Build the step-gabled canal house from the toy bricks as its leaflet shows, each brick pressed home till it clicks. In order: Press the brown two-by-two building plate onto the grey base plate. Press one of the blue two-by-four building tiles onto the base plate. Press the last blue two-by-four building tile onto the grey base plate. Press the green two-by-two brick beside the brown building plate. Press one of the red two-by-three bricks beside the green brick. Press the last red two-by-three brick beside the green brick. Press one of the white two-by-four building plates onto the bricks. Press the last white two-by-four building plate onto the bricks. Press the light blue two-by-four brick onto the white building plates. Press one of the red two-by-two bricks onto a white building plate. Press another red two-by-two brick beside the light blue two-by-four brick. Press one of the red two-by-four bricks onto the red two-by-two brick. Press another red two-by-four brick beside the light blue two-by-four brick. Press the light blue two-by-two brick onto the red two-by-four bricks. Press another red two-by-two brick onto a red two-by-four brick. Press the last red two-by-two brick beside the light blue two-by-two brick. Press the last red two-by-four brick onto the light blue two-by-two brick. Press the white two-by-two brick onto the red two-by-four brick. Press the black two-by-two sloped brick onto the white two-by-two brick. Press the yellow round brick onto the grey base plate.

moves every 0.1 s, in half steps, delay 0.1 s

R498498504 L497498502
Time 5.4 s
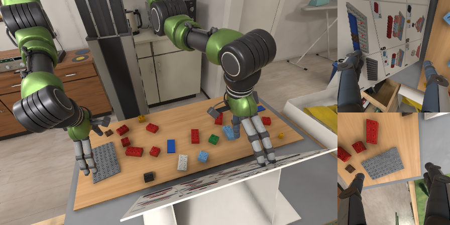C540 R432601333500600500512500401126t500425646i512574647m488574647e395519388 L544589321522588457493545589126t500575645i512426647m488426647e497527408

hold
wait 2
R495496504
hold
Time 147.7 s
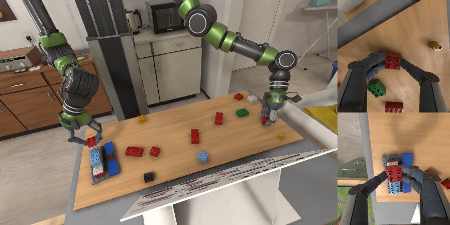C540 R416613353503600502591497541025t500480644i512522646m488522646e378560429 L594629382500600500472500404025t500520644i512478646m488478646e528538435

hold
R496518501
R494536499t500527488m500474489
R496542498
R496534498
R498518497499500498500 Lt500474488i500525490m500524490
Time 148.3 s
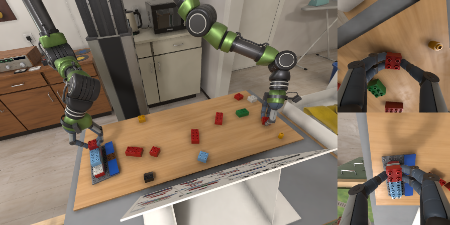C540 R416618353503600502591497541025t500480644i512522646m488522646e378560428 L594629382500600500472500404025t500520644i512478646m488478646e528538435

R496506495
R500500497
R503500500
R501500504
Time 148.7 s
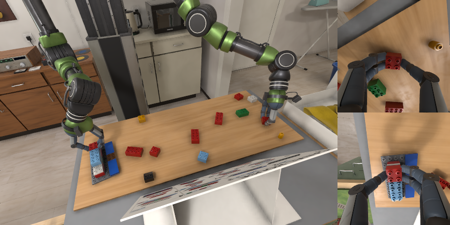C540 R416620352504600501591496541025t500480644i512522646m488522646e378560428 L594629382500600500472500404025t500520644i512478646m488478646e528538435

R496502505
R495508504
R497516502
R497522502
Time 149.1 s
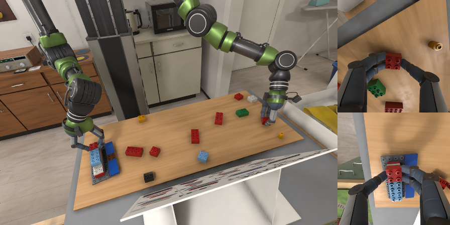C540 R416620352504600501591496541025t500480644i512522646m488522646e378560428 L594629381500600500472500404025t500520644i512478646m488478646e528538435

R497526502
hold
Rt500528486i500476491m500476491
hold
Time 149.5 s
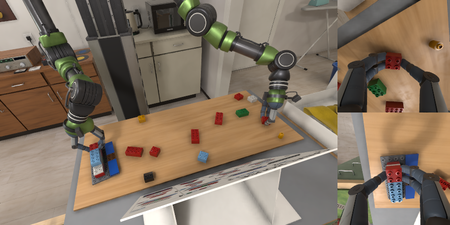C540 R416621352504600500591496541025t500480644i512522646m488521646e378559428 L594629382500600500472500404025t500520644i512478646m488478646e528538435

hold
R495510504t500515495i500488497m500487497 L489484496
R495500504t500500501i500499500m500499500 L474470492
R495498504t500499500i500501500m500501500 L445462483500504500500
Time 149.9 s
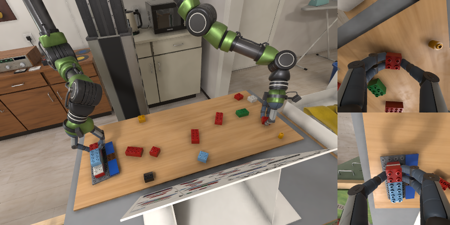C540 R416621352504600501591496541025t500479644i512522646m488522646e378560428 L593628381500600500472500404025t500520644i512478646m488478646e526541436

R495496504t500498500i500502500m500502500 L419460478500508500500
R497480502t500498500i500502500m500502500 L394462472502512499500
R495460504500498500500 L380466470502512499500
R484438505500492500500 L372472466500514500500
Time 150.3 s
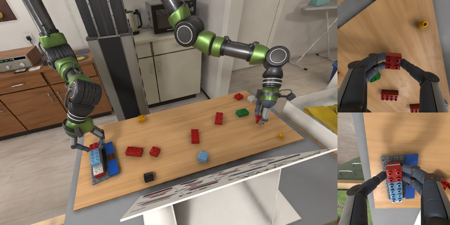C540 R416619352504600501591496541031t500477644i512525646m488525646e378560428 L579621377500600500467500405025t500520644i512478646m488478646e510552439

R469428508498484501500t500499500m500501500 L372476466500516500500
R448430511498474501500t500497501i500501500 L373480463500516500500
R432438513498466504500t500497501m500501500 L373482463500518500500
R422456513498462504500t500497501i500501500m500501500 L370484462500518500500
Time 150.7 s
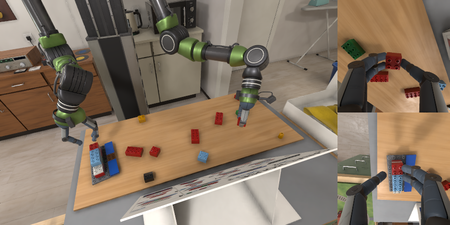C540 R411609353503600501588497548033t500475644i512525646m488525646e375561431 L560618371501600501460501408025t500520644i512478646m488478646e499557441

R422472513498464504500m500501500 L371484464500520500500
R435496513498470504500 L371486464500520500500
R453512510498478504500i500501500 L371488464500522500500
R472516506 L373488463500522500500t500475489m500525490
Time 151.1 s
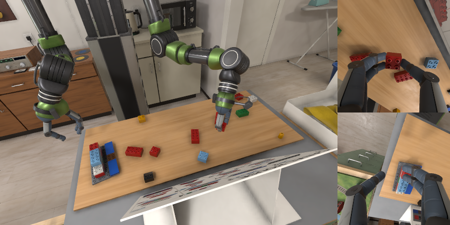C540 R398604355501600500574499567036t500473645i512526646m488526647e367563441 L535615363502600501448502414025t500520644i512478646m488478646e486561445

L373490463501522502500
R496502501500498500500 L373490463501522502500
L371490461500524500500
L371490461500524500500
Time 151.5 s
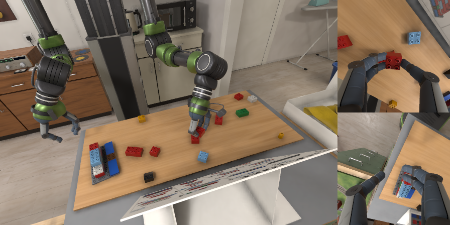C540 R395605356500600500571500570037t500473645i512527646m488526647e366564442 L512613356502600501437502422025t500520644i512478646m488478646e480562445

L371490464498524501500
L371492464500524503500
L371492464500522500500
L373492463500522500500
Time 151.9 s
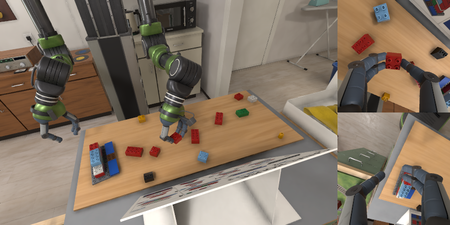C540 R395605356500600500571500570037t500473645i512527646m488526647e366564442 L493612350502600501428503431025t500520644i512478646m488478646e477562444

L373492463500522500500
L373494463501522502500
L371496464501520502500
L371496461500520500500
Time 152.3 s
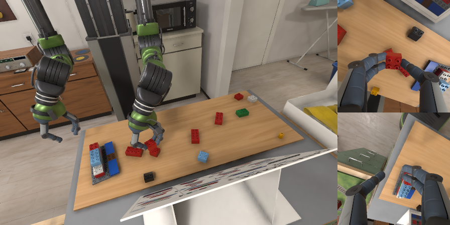C540 R395605356500600500571500570037t500473645i512527646m488526647e366564442 L470611343503600502419504442025t500520644i512478646m488478646e473560438

L371496464500518500500
L373496463498518501500
L374498464500516503500
L383500467501514502500
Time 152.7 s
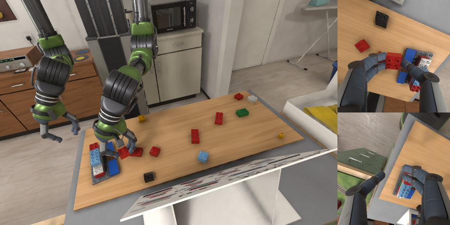C540 R395605355500600500571500570037t500473645i512527646m488526647e366564442 L448611336504600502413504451025t500520644i512478646m488478646e468558430

L397504472500512500500
L422508478500508500500
L448512487498506501500
L474510495
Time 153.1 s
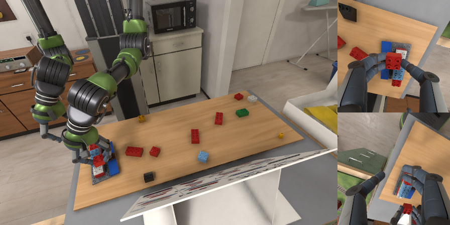C540 R395605355500600500571500570037t500473645i512527646m488526647e366564442 L428612330504600502409505458025t500520644i512478646m488478646e460552420

R502498503
hold
hold
hold
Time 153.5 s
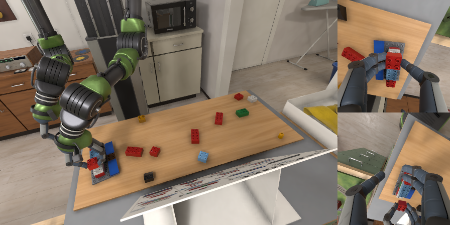C540 R395605356500600500571500570037t500473645i512527646m488526647e366564442 L426613329503600502409504459025t500520644i512478646m488478646e460552420

hold
hold
L501498502
L504498502
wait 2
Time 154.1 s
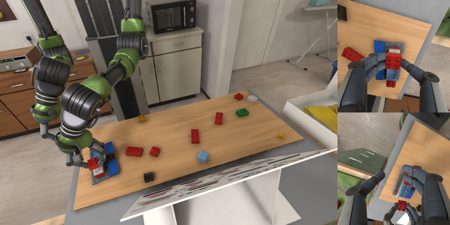C540 R395605356500600500571500570037t500473645i512527646m488526647e366564442 L426613329503600502409504459025t500520644i512478646m488478646e460552420

hold
hold
L498518504
L496536505
L496542505
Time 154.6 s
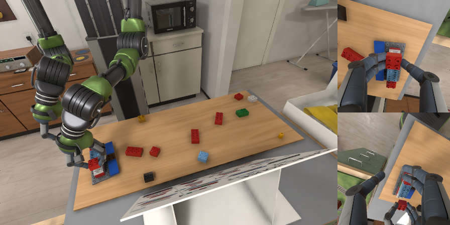C540 R395605356500600500571500570037t500473645i512527646m488526647e366564442 L426615330503600502409504459025t500520644i512478646m488478646e460552420

L498534504t500475490m500525489
L500518507
L500506510
L499500508
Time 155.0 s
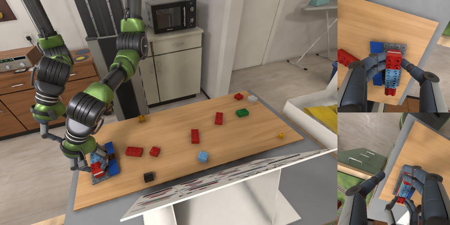C540 R395605356500600500571500570037t500473645i512527646m488526647e366564442 L426620330503600501409504459025t500521644i512479646m488479645e460552420

L495500504
L497500500
L500502497
L502508499498500501500
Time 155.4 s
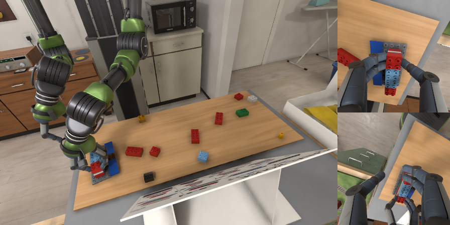C540 R395605356500600500571500570037t500473645i512527646m488526647e366564442 L425620330503600502409504459025t500521644i512479646m488479645e460552420

L501516502
L501522502
L501526502
L501522502
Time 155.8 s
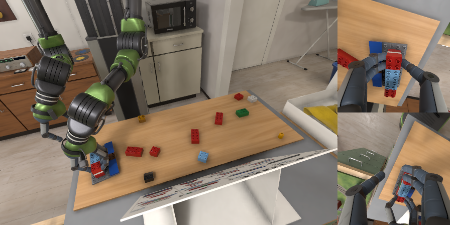C540 R395605356500600500571500570037t500473645i512527646m488526647e366563442 L425621330503600501409503459025t500521644i512479646m488479645e460552420

Lt500472486i500523491m500522492
hold
hold
hold
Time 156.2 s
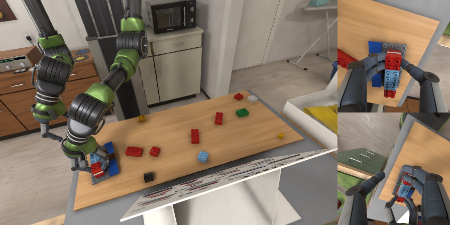C540 R395605356500600500571500570037t500473645i512527646m488526647e366564442 L425621330503600500409503459025t500520643i512478646m488478645e460552420

Rt500497500i500502500m500502500 L502508503t500480491i500518494m500518495
L502500503t500493498i500507499m500507499
Rm500502500 L502498503t500501500i500499500m500499500
L502496503
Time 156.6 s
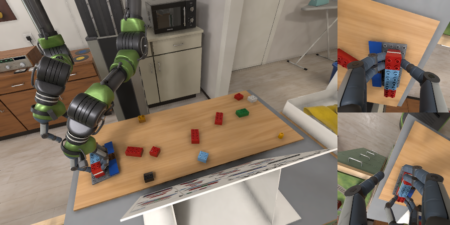C540 R395605356500600500571500570040t500470645i512528646m488528647e366564442 L425621330503600501409503459027t500521643i512477646m488477645e460552420

L502478503t500501500i500498500m500498500
L506454505t500502500i500498500m500498500
L523428510500504500500t500506500i500495500m500495500
R504500502 L547418520500510500500t500508501
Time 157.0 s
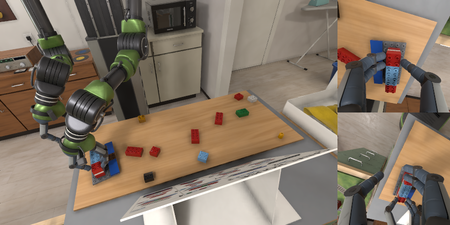C540 R395605355500600500571500570042t500470645i512529646m488529647e366564442 L426615331503600501408503460033t500524644i512474646m488474646e460553422

R523502500500492500500 L577428530500516500500m500496501
R545502497500484500500 L600446540501520502500i500498501
R575504494500474500500 L615468547501520502500t500502501
R597508493499468498500 L621482549501520502500
